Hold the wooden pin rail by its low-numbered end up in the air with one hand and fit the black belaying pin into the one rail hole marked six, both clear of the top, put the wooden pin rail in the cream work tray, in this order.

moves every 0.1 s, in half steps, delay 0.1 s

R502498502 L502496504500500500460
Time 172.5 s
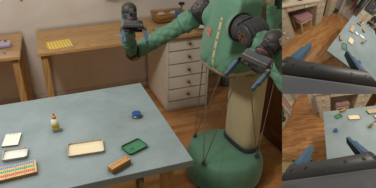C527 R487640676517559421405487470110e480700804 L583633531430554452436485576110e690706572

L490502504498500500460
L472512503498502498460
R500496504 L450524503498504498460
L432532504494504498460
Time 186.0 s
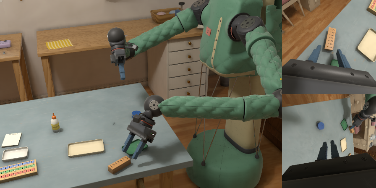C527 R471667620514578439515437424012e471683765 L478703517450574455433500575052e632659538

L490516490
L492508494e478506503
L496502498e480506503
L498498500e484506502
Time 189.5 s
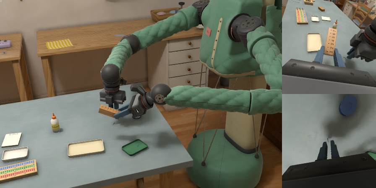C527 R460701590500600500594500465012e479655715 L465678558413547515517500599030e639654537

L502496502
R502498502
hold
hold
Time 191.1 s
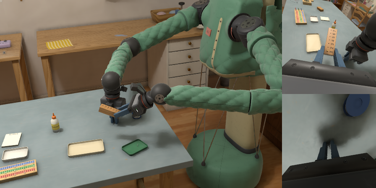C527 R460710591500600500592500462012e479659717 L465678558413548516518500598030e639654537

R500498504500500500488
hold
hold
R502498502
hold
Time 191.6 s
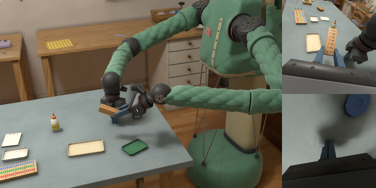C527 R460710592500600500592500462001e479659717 L465678558413548516518500598030e639654537

hold
R498486504e512504484
R494472508
R492454508496504498500
R490440508494510494500
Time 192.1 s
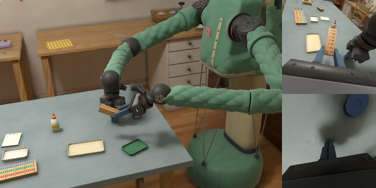C527 R459708592500600500592500462001e479659718 L465678558413548516518500598030e639653537

R490430504488524484500
R488426498481536474500
R488428494479542467500
R492432490479542465500
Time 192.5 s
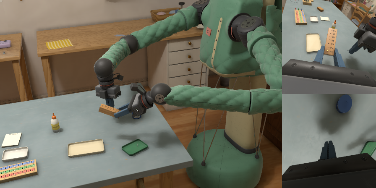C527 R456694592511599490584486447001e476656721 L465678558413548516518500598030e639653537

R494436486481544460500e510518488
R494438484483544458500e514522482
R498444482487542456500
R497446480489540452500
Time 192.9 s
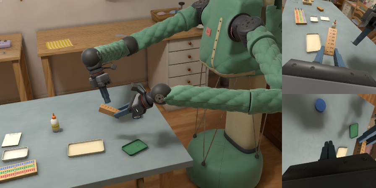C527 R454680589532590470554457428001e476660723 L465678558413548516518500598030e639653537

R497448478491540450500
R497452480493538448500
R499454478495534446500
R501458476499532446500
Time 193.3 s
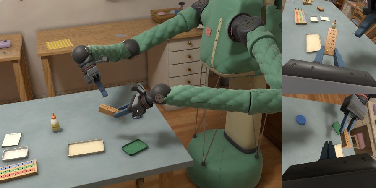C527 R453671584549574454516441421001e478664721 L465678558413548516518500598030e639653537

R503460474501530442500
R503462474502528442500
R505466470506524440500
R509472468510520440500
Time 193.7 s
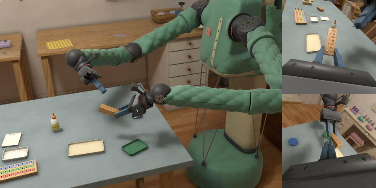C527 R453661578564547439467445423001e482668717 L465678558413548516518500598030e639653537

R513482468517518450500
R515492470521516461500
R519502471517512474500 L500494504
R521512473514508484500
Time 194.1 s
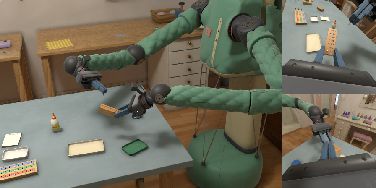C527 R455658570569529434440473425001e486668710 L465678558413548516518500598030e639653537

R520514481
R514510490
hold
R504496502
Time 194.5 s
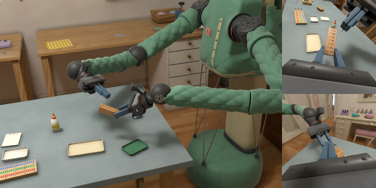C527 R458661565569528434436483425001e489669707 L465678558413548516518500598030e639653537

hold
R502496504500500500500
R502496502
R500496496
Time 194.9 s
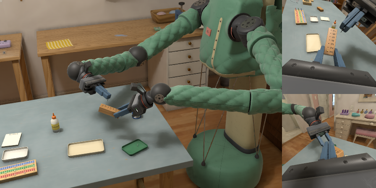C527 R459661565569528434436483425001e489669707 L465678558413548516518500598030e639653537

R498498488
R498500482
R498502482
R498502486
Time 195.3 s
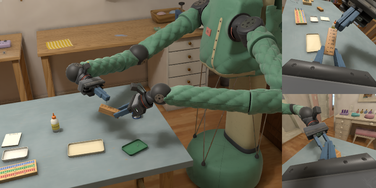C527 R458662561569528434436483425001e490665703 L465678558413548516518500598030e639653537

R498502492
R500502496
R502500500
R502498504
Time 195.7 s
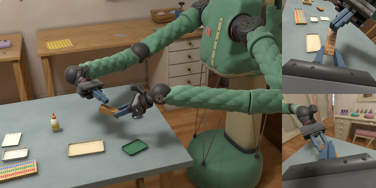C527 R457664558569528434436483425001e492661699 L465678558413548516518500598030e638653537

R502498506
hold
R502496506
hold
hold
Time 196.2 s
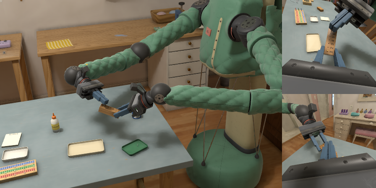C527 R456664558569528434436483425001e493660698 L465678558413548516518500598030e639653537

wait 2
R504496506
R504498506
R504500504
R502500504
R502498506
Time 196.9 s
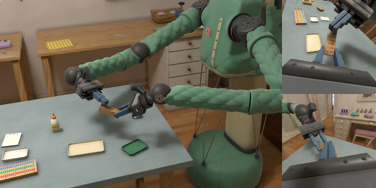C527 R456665558569528434436483425001e493661698 L465678558413548516518500598030e639653537

R502498508
R502500508
R502500506
R502500506
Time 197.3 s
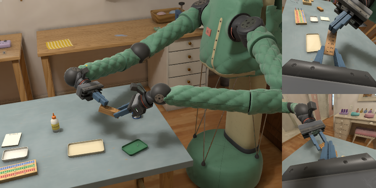C527 R456666558569528434436483425001e493661698 L465678558413548516518500598030e639653537

R502502506
R502502506
R502502506
R502500506
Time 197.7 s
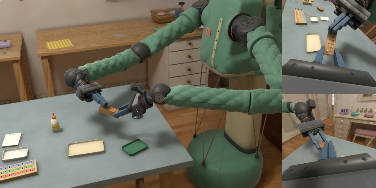C527 R456667558569528434436483425002e493660698 L465678558414548516518500598030e639653537

R502500508
hold
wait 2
R504496506500500500511
R504494506
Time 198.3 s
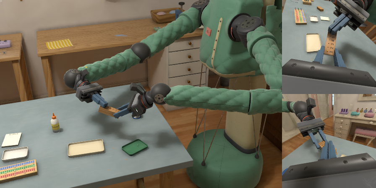C527 R455668558569528434436483425002e493661698 L465678558414548516518500598030e638653537

hold
hold
hold
hold
R496486514
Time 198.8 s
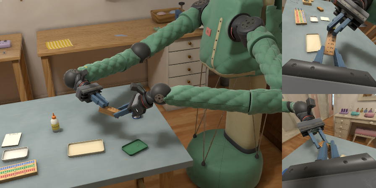C527 R455668558569528434436483425013e493660697 L465678558413548516518500598030e639653537

R487474524
R479464541502502502500
R473458555504504506517 L500496502
R474464569512510514500e467514551 L490504496500496496500
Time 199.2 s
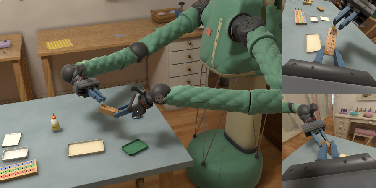C527 R451663564568530433435483426013e490661701 L465678558413548516518500598030e638653537

R478470579521516519500 L478512487498492492500
R486482582525520521500 L461514477498484488500
R494486586529520523500 L449514465497476480500
R500494582529518521500 L439516456497470474500e394514513
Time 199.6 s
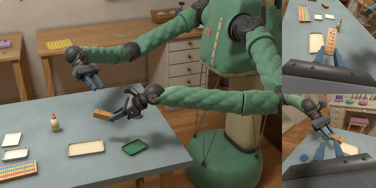C527 R447658580554550432428484432030e479667721 L458681554416554508509500600030e632655537

R500492578527518519500 L431522448499464468500e378506517
R498492568522514513500 L439538456501466470500e385514523
R497490556516510510500 L455556469501472476500e407520524
R499490542512506508500 L473562481500484486500
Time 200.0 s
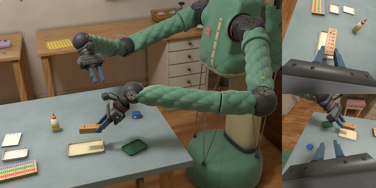C527 R446657596538568437422486439030e471666739 L445689543430571490485499599030e612657540

R499490532508504504500 L488558490500494496500
R501490520504502502500 L498548496500498500500
R502494510 L498528504
R502496504 L500512502
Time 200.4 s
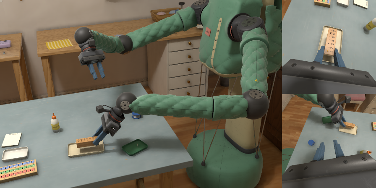C527 R446656601534572439421487440030e468664745 L442701541434574487480500598030e605661543

hold
R502498502 L502498502
L502496504
hold
hold
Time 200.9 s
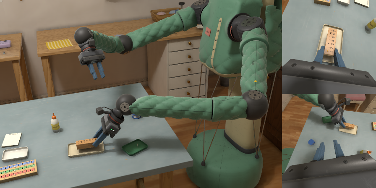C527 R446656601534572440421487440030e468664745 L441703541434574487480500598030e605662543

hold
R502496502 L502494502
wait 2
L502496502
hold
L500494502
L496486504
L490486506
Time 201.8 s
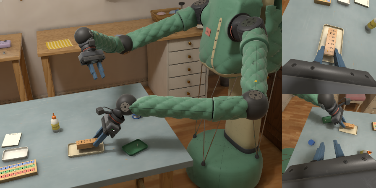C527 R446656601534572440421487440030e468664745 L442703541434574487480500598030e605661543

L486498508
L486508508498500502500
R502496502 L492510506
L498512504
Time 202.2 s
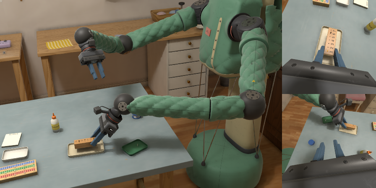C527 R446656601534572440421487440030e468664745 L439703542434574487480500598030e602662544

L502510502
L502508502
L502504502
L500502502
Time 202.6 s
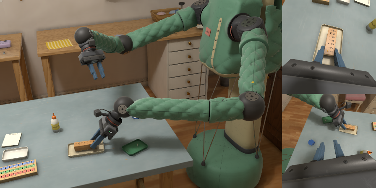C527 R446656601534572440421487440030e468664745 L439706542433573486480500598030e602663544

L500500502
hold
hold
L502498502500500500513
hold
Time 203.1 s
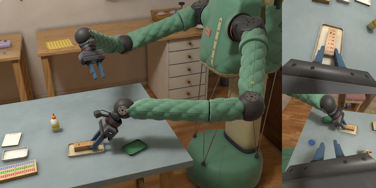C527 R446656601534572440421487440030e468664745 L438707542433573486480500598030e602664544

hold
hold
L504492504
L510484506
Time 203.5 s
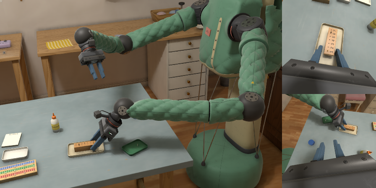C527 R446656601534572440421487440030e468664744 L438707542433573486480500598043e602664544

L520474507
L530460509
L538446513
L548432517
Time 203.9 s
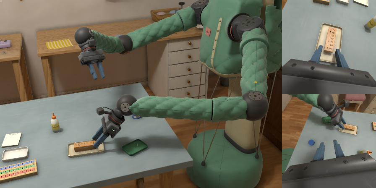C527 R446656601534572440421487440030e468664744 L442703543433573486480500598043e606662543

L553424521
L551426521e524474489
L543436519e520476491
L534446515e516480494
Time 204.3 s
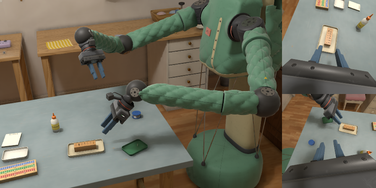C527 R446656601534572440421487440030e468664745 L453688546433573486480500598043e615656539

L528458513e510488496
L520470509e500500500
L512478506e492504502
Le490502502
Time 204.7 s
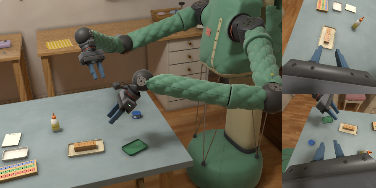C527 R446656601534572440421487440030e468664744 L459679549433573486480500598043e620652538

hold
hold
L502496502
hold
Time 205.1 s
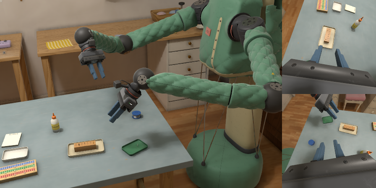C527 R446656601534572440421487440030e468664744 L460678549433573486480500598043e621651538

hold
hold
hold
hold
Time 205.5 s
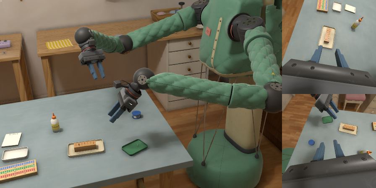C527 R446656601534572440421487440030e468664745 L460678549433573486480500598043e621651538

hold
hold
hold
hold
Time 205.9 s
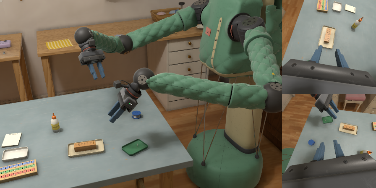C527 R446656601534572440421487440030e468664745 L460678549433573486480500598043e621651538

done
